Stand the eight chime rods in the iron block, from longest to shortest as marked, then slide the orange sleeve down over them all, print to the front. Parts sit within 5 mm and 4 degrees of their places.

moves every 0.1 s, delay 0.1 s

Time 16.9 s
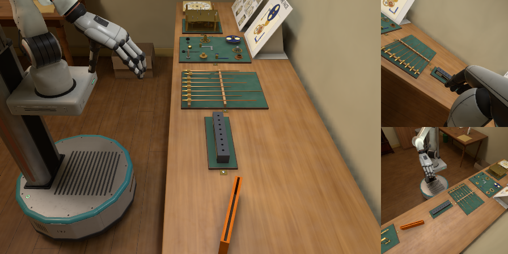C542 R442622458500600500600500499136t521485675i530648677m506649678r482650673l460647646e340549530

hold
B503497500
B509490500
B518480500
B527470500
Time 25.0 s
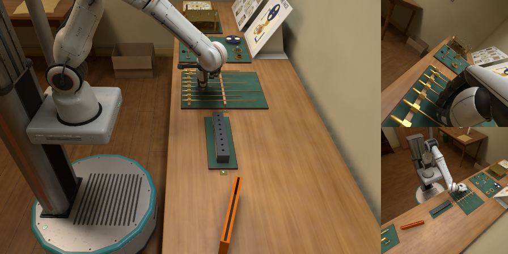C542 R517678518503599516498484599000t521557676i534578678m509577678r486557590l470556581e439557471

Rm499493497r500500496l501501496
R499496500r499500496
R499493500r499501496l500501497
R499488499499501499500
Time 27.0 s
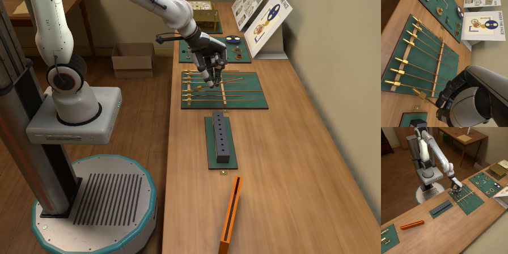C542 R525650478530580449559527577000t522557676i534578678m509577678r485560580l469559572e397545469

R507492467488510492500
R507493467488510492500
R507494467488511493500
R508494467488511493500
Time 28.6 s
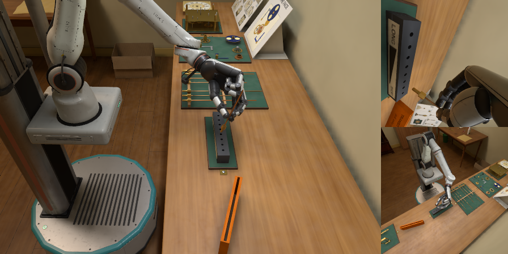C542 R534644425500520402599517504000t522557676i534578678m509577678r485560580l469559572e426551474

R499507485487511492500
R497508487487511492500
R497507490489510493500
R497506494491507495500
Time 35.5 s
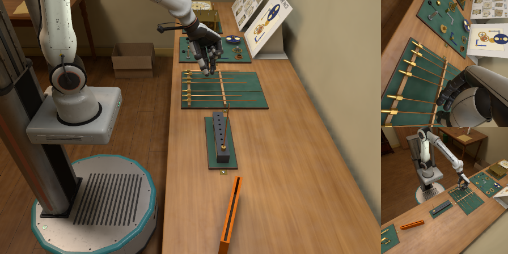C542 R520656515527588461541527587009t521551676i534582679m509581678r486557594l470556585e407546474

R495510528514489510500
R496511525514489510500
R497512522514489510500
R497513519513489510500
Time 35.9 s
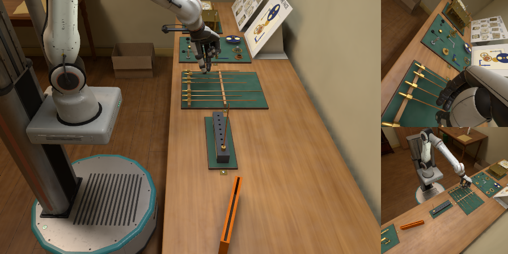C542 R518661528519596481522514596009t521551676i534582679m509581678r486557594l470556585e416548476

R498514515513488510500
R499514511514488509500
R499514506513490509500
R500512503510492508500
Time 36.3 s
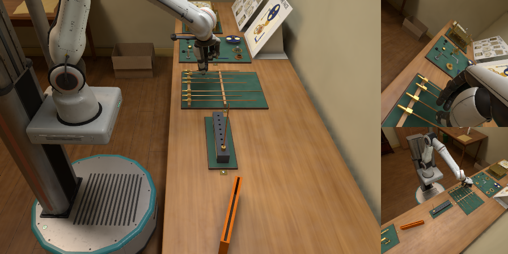C542 R517668535507600503503497600009t521551676i534582679m509581678r486557594l470556585e429553478

R500509502507494506500
R500506501505496504500
hold
hold
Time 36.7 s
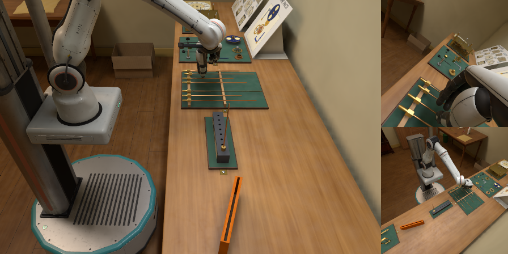C542 R517670536502600509498491600009t521551676i534582679m509581678r486557594l470556585e436556478

hold
hold
R498503499
R498507499
R498511499501500499500
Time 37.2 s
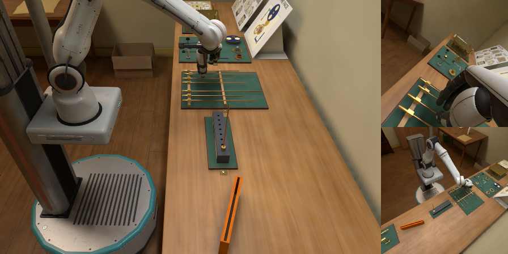C542 R517671536502600509498491600009t521551676i534582679m509581678r486557594l470556585e436556478

R498514499
R498512499
R499508499t500502501i500495500m500497500
R499503499t500504501i500493500m500495500
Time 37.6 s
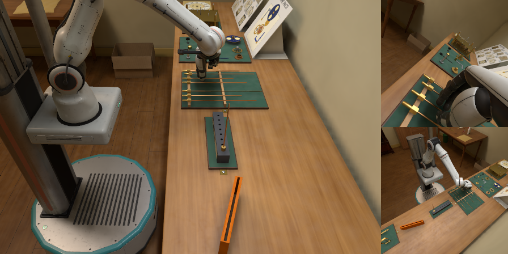C542 R517677536502600510498490600007t521552677i534581679m509581678r486557594l470556585e438557478

R500501499t500505500i500493499m500494500
Rt500506500i500495499m500495500
Rt501505498m500499499r500500499l501500499
Rt501511496i498494498m499497497r500500496l501500497
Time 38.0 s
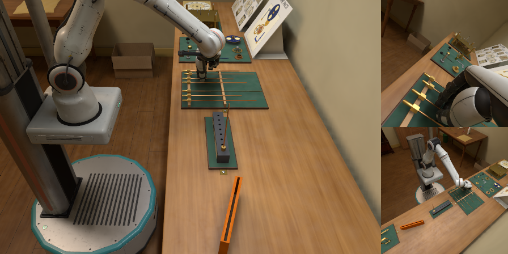C542 R517678536502599510498490600001t521554678i535576679m509576679r486557594l470556585e439558478

Rt502516494i497491497m499494496r500500496l501500496
Rr500500496l501500496
Rt502516495m499492497r500500496l501501496
R499498499r500500496
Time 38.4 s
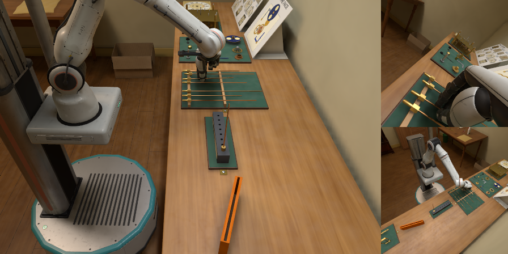C542 R517678536502599510498490600000t521556677i533575679m509577678r486557588l471556579e439558478

R499496499r500501496l500501497
R499492499r500501496l500501497
R499487499499501499500
R499483497498503498500m500493497r499501496l500501497
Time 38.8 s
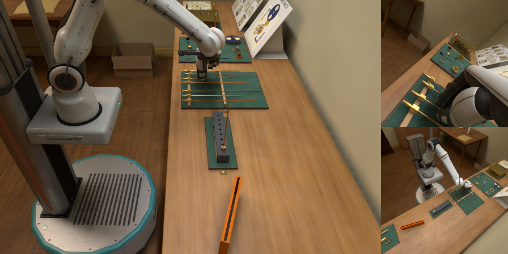C542 R517676536503600510498490600000t521555677i533575679m508576678r486558584l470558576e437557478

R499479494496505496500
R499478491493506494500
R499479487491508493500r500502498l500501498
R500480483490510491500
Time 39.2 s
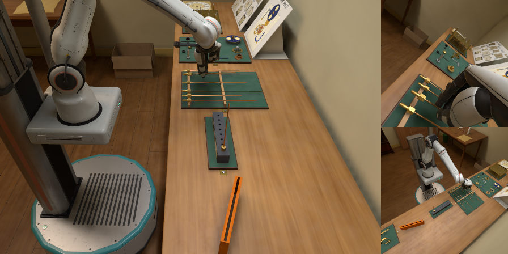C542 R517668532510600501506498600000t521556677i533575679m509576678r486558581l469559573e426551476

R501480479489511490500
R502481476489511490500r499502499
R503483472489511490500
R503484469489511490500
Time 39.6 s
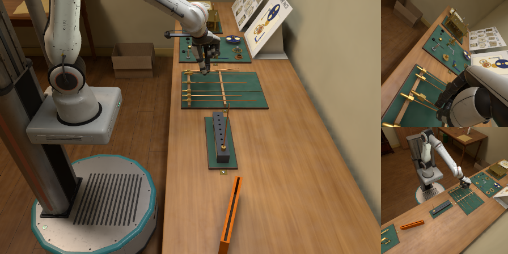C542 R519660522522596484524511597000t521556677i533575679m509576678r486561579l469559572e411547474

R504485466488511490500
R505486465488511491500
R506487462488511490500
R507488461488511490500
